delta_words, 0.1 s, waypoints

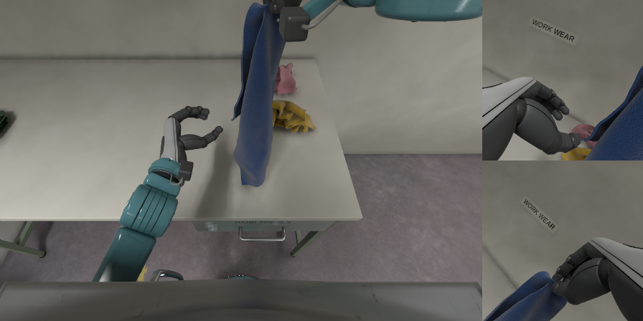R 47 146 364, -19 82 54, -28 -57 77, 0, tips 15 42 123, 21 54 125, 4 52 123. L -67 363 332, 70 29 65, 62 19 -76, 34, tips 15 -23 125, 21 -71 125, 4 -72 125. Base. Head 0 57. Camera 1423, 0 84 54, 100 0 0

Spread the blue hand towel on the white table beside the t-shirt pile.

R right 0 tipaway 0 open 1t504527487i498482491m500494497 L right 6 up 3 away 4 tipnear 5 ccw 4 tipright 7 close 2t500500499i500501500m500500499 B500500500 E500498
